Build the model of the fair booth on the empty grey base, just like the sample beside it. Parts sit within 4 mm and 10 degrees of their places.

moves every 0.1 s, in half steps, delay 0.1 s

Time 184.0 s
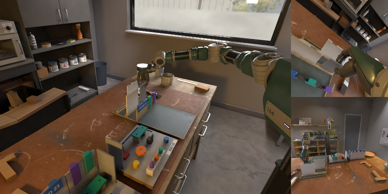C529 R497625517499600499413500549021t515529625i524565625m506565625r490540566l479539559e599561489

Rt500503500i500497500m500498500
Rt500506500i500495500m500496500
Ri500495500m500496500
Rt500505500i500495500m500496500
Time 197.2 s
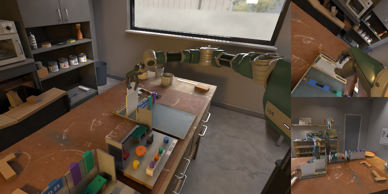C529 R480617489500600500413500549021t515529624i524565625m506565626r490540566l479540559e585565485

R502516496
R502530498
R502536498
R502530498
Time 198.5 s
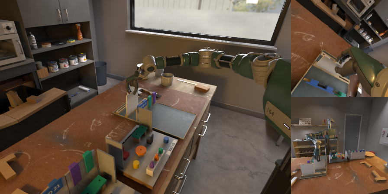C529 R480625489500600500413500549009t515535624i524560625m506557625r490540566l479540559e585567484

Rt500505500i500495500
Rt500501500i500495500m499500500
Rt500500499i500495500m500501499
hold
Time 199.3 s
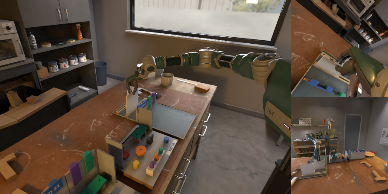C529 R480625489500600500413500549002t515538624i524555625m506554625r490540564l479540558e585567484

Rr500500497
Rm500492496l501500498
Rr500500497l500500498
hold
Rr500498498l500500498
Rm499493497
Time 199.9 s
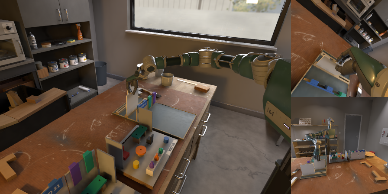C529 R480625489500600500413500549001t515538624i523555625m507554625r490539560l479540554e585567484

hold
Rt502514495
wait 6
R502482498
R501466492
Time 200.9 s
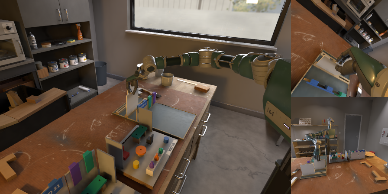C529 R480624489500600500413500549002t515538624i523555625m506554625r490538559l479540553e585567484

R493460464498500496500
R483468433497500492500
R475480410497498490500e448502476
R472490402497498490500e442502470
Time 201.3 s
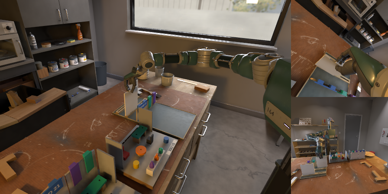C529 R477617477505600498413505549002t515538624i523555625m506554625r490538559l479540553e578567482

R474496402495500490500
R476498402495500488500
R476498402495498488500
R474498400497498490500
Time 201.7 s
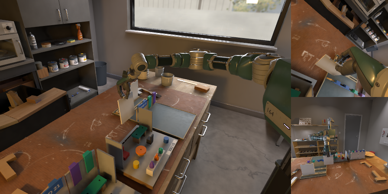C529 R471617456513599494413514547002t515538624i523555625m506554625r490538559l479540553e566568474

R474500402497500490500
R474498402495500490500e437500443
R474498402495498490500e439496439
R474498402497498488500
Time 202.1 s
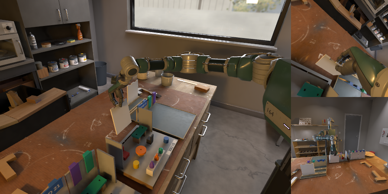C529 R465618435521597491414522546002t515538624i523555625m506554625r490538559l479540553e553569462

R474500402497500490500
R474502404495500490500
R477504410495498490500
R480506419497498492500
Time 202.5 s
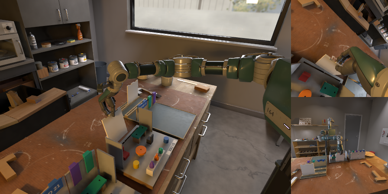C529 R460618414529595489416531545002t515538624i523555625m506554625r490538559l479540553e542569446

R487514443498500496500
R495518468498500498500
R501512488
R502502496500500500500
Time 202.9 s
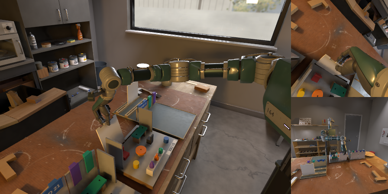C529 R457622406531594487417534544002t515538624i523555625m506554625r490538559l479540553e539570438

hold
hold
hold
R504500498502494498500
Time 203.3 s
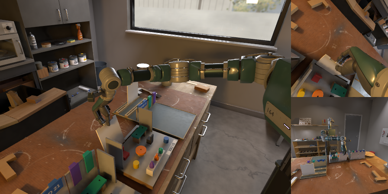C529 R457622406531594488417534544002t515538624i523555625m506554625r490538559l479540553e538570438

R504502496502490498500
R502502496500492498500
R500502498
R498502500
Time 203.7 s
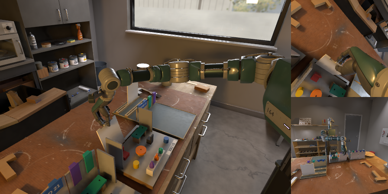C529 R457622406533594489415535540002t515538624i523555625m506554625r490538559l479540553e538570437

R496502500
R496500496
R499498492
R505498492502500504500
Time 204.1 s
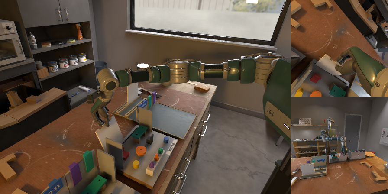C529 R456623405533594489415535540002t515538624i523555625m506554625r490538559l479540553e537570435

R511498491503502508500
R517496493505502512500e514502527
R525496492505500516500e517502537
R531496492506500520500
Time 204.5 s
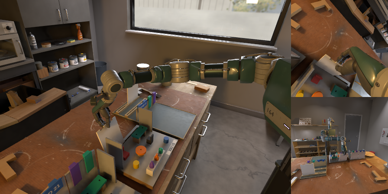C529 R459623404525596492413526541001t515538624i523555625m506554625r490538559l479540553e540571441

R533498489506500520500
R533498485508500521500
R533500483510500521500
R529504484509500517500
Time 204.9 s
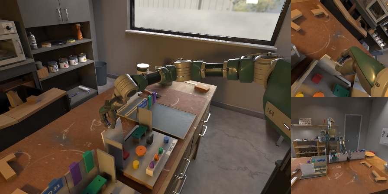C529 R464623403511599497410511543001t515538624i523555625m506554625r490538559l479540553e544573448

R523506486507500513500
R515502491
hold
hold
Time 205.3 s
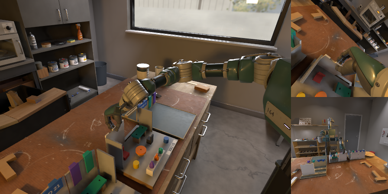C529 R467624401503600501410502543001t515538624i523555625m506554625r490538559l479540553e546575450

hold
R502498498
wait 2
Rt499495500i500503500m501503500
Rt500497499i499503500
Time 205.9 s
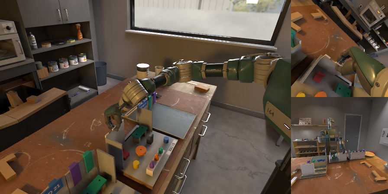C529 R467624401504600501410503543003t515537624i523555625m506555625r490538559l479540553e546574450

Ri499503500m501503500
Rt500497499i500503500m500503500
Rt499498500i500503500m499502500
Rt499499501i499501500m499501500
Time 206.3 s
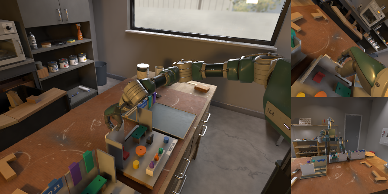C529 R467624401504600501410503543010t515534623i522559625m507558625r490538559l479540553e546574450

Rm499500500
Rm499500500
hold
Rm499500500
